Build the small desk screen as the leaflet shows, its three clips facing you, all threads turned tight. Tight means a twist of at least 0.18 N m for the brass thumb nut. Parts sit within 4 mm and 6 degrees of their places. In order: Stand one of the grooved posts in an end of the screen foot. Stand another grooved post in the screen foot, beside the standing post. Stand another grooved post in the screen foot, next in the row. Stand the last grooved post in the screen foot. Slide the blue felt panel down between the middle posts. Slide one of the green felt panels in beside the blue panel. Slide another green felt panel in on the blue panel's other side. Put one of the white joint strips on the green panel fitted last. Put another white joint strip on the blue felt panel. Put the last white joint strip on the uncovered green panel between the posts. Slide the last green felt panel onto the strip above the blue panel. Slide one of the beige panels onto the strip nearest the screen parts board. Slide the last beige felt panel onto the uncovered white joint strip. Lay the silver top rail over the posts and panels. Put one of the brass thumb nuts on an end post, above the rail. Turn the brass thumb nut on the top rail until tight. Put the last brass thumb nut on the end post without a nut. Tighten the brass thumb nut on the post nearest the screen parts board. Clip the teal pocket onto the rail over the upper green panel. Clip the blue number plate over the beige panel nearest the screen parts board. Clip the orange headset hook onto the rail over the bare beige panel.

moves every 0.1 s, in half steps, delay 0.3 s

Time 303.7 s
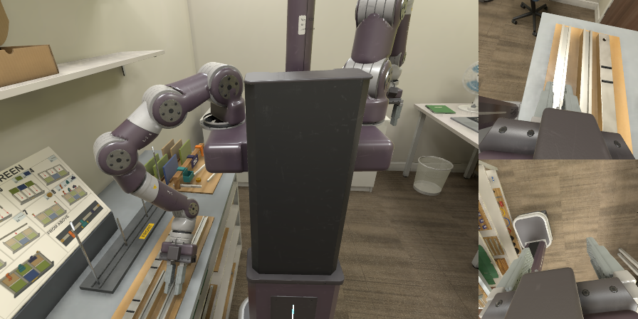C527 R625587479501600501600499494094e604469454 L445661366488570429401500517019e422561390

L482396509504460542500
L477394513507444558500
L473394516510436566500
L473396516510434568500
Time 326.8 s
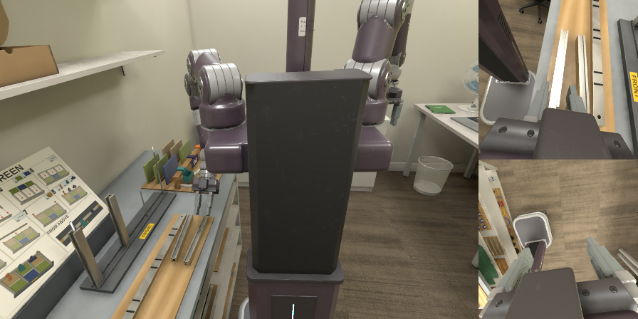C527 R625588480501600500600499494094e605468455 L457653437488570429401500517032e458546497

L500520500
L500506500
hold
L500498498500500500471
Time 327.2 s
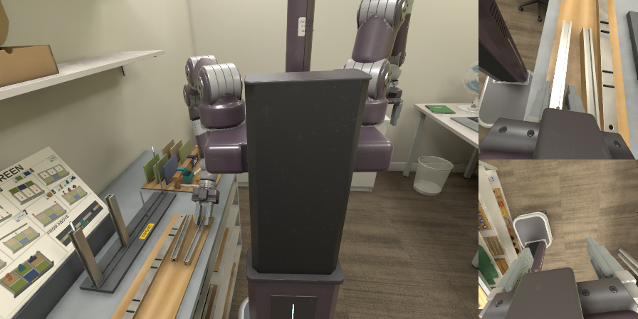C527 R625588480501600500600499494094e605468455 L457661434488570429401500517029e456555494

hold
hold
hold
hold
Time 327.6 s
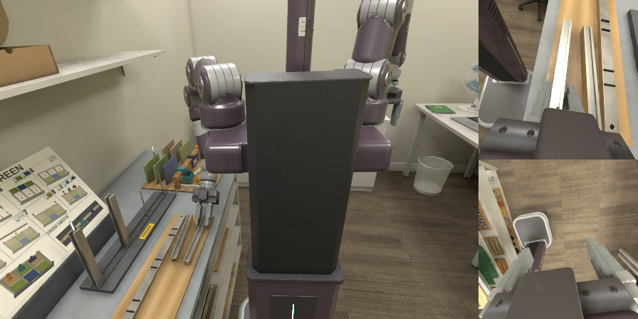C527 R625588480501600500600499494094e605468455 L457661435488570429401500517019e456555494

hold
L500480498
L500456498502496502500
L496424504503482518500
L490404509504464538500
L487402515507446554500
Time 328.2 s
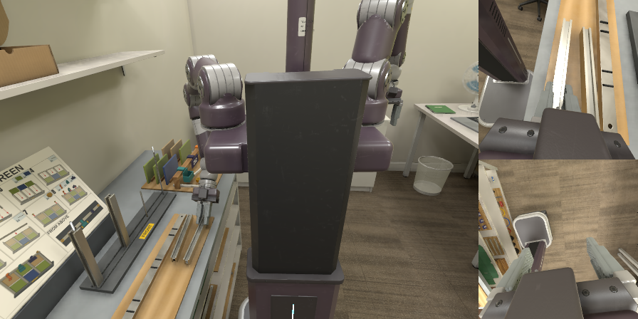C527 R625588480501600500600499494094e605468455 L457657435488571430401499516019e456551495

L483410517510436564500
L481416519510432572500
L481418521510430572500
L479420521512430571500
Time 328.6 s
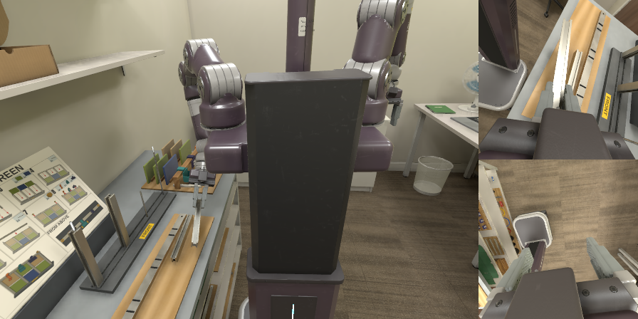C527 R625588480501600500600499494094e605468455 L454638438489571431408465479019e454530494

L477422523514430573500
L475424523516432573500
L473426524518432571500
L469428526520432573500
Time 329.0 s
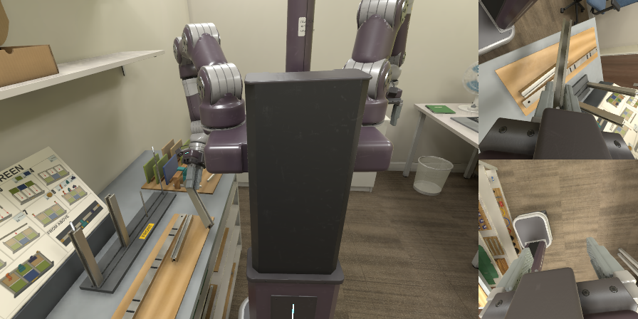C527 R625588480501600500600499494094e605468455 L450621443487572432458434438019e455511490

L468430528522434573500
L468432528524438573500
L466432528526438575500
L466438528526442571500
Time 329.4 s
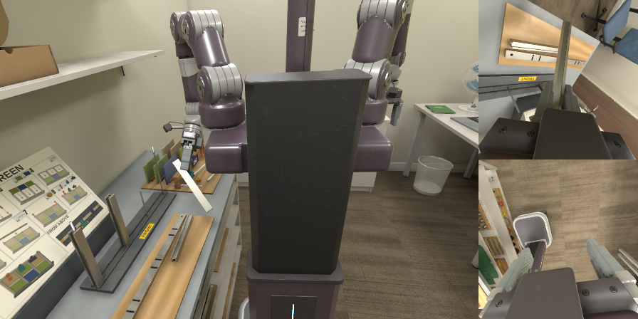C527 R625588480501600500600499494094e605468455 L444608449483574435520438424019e457498484

L465442526526446567500
L475458517519460549500
L485472511512474531500
L492486504505486516500
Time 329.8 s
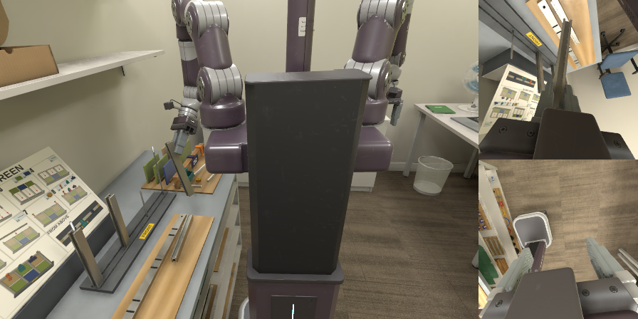C527 R625588480501600500600499494094e605468455 L436593455469574441579485440019e463484474

hold
hold
hold
hold
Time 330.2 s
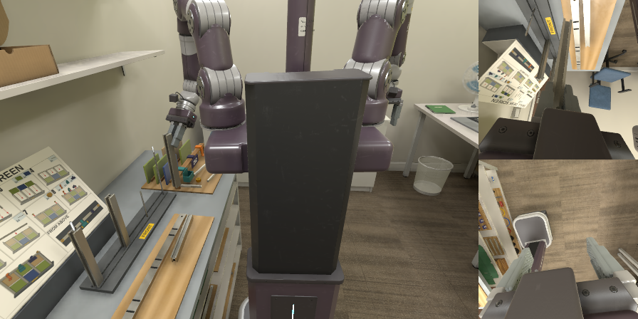C527 R625588480501600500600499494094e605468455 L434589457466573440587501451019e464482472

L484498497500496500500
L466500496500492500500
L444500493500484500500
L427500492500480500500
L417500491500478500500
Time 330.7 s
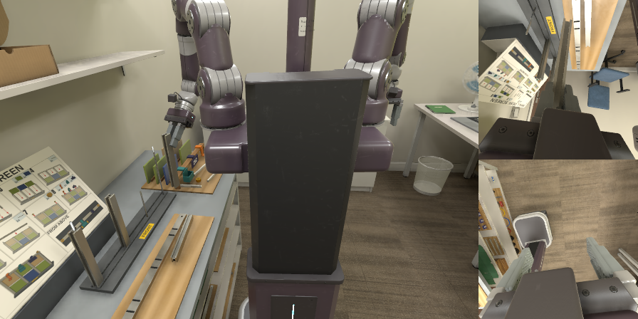C527 R625588480500600500600500494094e605468455 L431589457468573439589500454019e461483472

L417500491500478500500
L415500493500478502500
L419500493500478502500
L434500494500482502500
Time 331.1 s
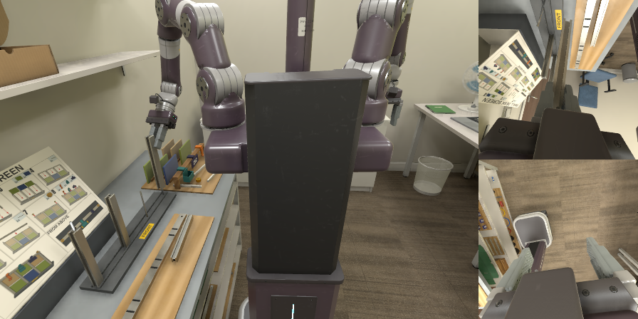C527 R625588480501600500600499494094e605468455 L417590456478573435594499466019e452486471

L450502495500486502500
L472506498
L490512499
L500514498
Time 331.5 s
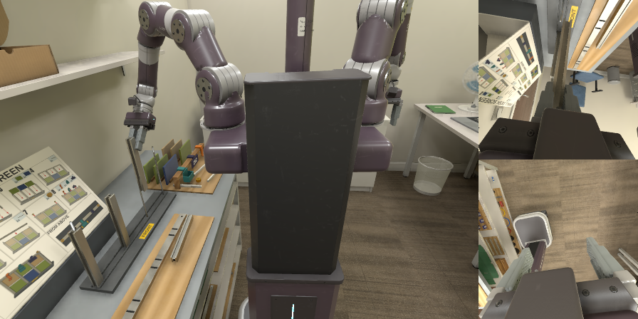C527 R624587480501600500600499494094e605468455 L401590454487573432598499481019e439491469

L504514498
L504508498
L502502498
hold
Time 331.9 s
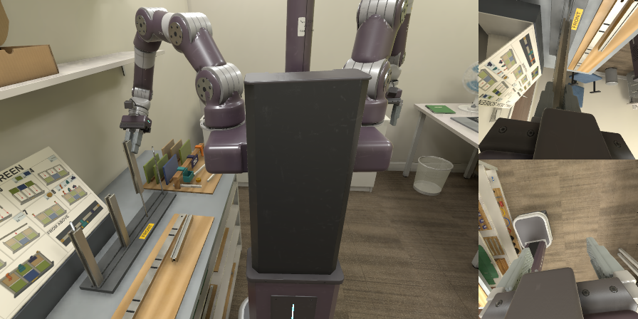C527 R625588480501600500600499494094e605468455 L398593454488573432599500483019e436495469

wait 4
L502496498
hold
hold
hold
L502518498
L502544498
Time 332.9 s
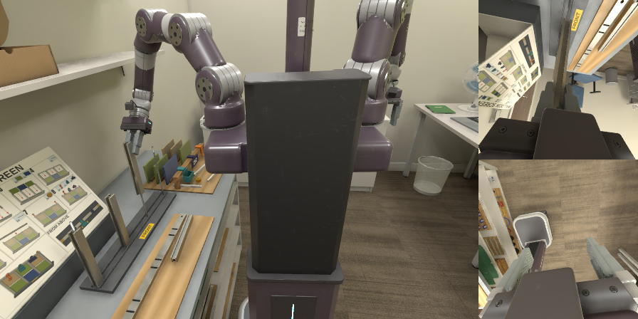C527 R625588480501600500600499494094e605468455 L399594454488573432599500483019e436496469

L502578498
L502598498
L502600498
L502584498
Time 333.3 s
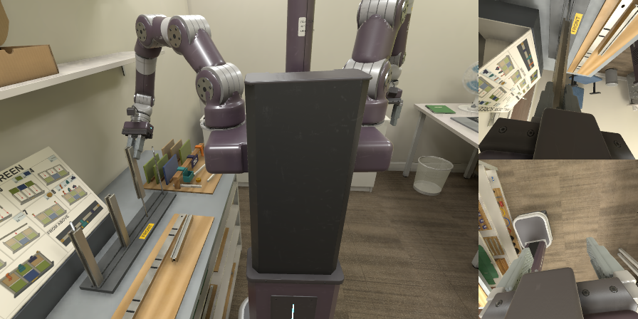C527 R625588480501600501600499494094e605468455 L399603454488572432599500483019e433503471

L502558498
L502532498
L502514498
hold
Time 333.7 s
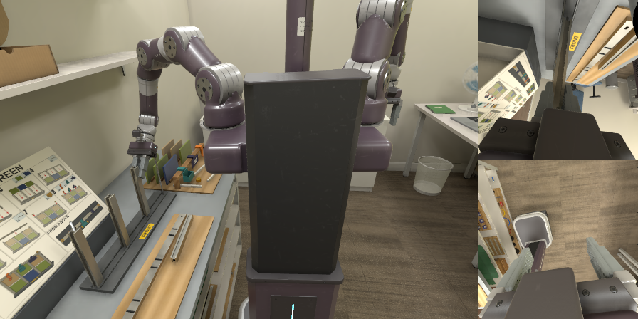C527 R624587480501600500600499494094e605468455 L398620454488572432599500483019e430516474

hold
hold
L502504496502500498513
hold
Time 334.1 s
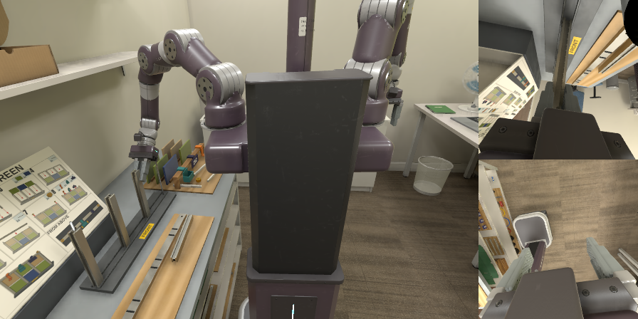C527 R625588480501600501600500494094e605468455 L399622454488572432599500483019e430520475

hold
hold
L502496500
L505486510
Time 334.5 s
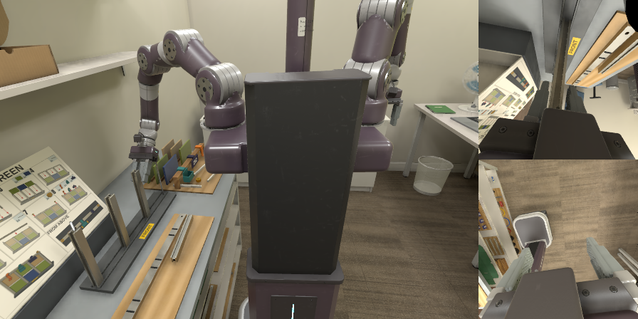C527 R625588480501600500600499494094e605468455 L399623454488572432598500483032e429520475

L507472524
L514458533
L526450535
L554446525
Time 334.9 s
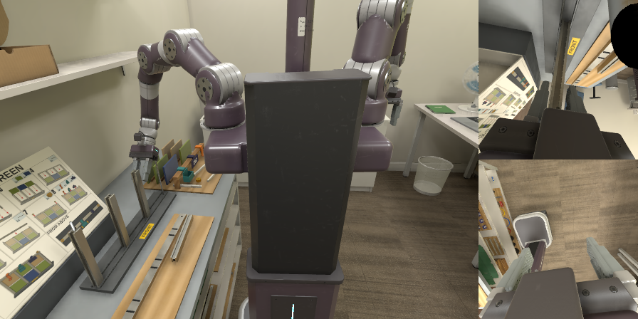C527 R625587480501600500600499494094e605468455 L399622456489573432599500483032e430519475

L585446509500500498500
L602450496497512486500
L603460486494528472500
L595476479491546454500
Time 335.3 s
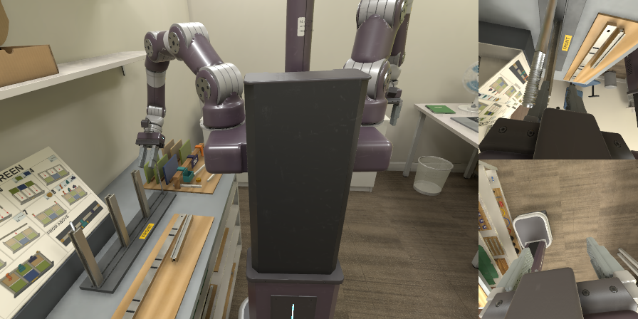C527 R624588480501600500600499494094e605468455 L410610463488573433598500482032e439507479

L578492471489560441500
L566504466488568433500
L554512467488568431500
L546520467488570431500
